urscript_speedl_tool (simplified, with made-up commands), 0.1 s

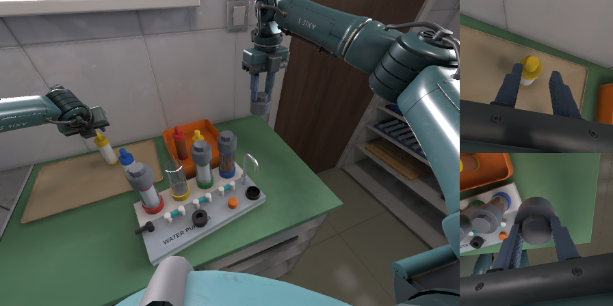R 90 261 531, -1 100 0, 89 1 46, 36. L -441 379 516, -33 74 58, 87 0 50, 36. Base. Camera 1360, 0 68 73, 100 0 0

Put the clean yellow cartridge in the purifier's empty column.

right: speedl(in_tool([0.000, 0.000, 0.000, 0.00, 0.00, 0.00]), a=5)
right: rq_move(194)
left: speedl(in_tool([0.000, -0.009, 0.006, 0.00, 0.00, 0.00]), a=5)
left: rq_move(171)
set_base([0.000, 0.000, 0.00])
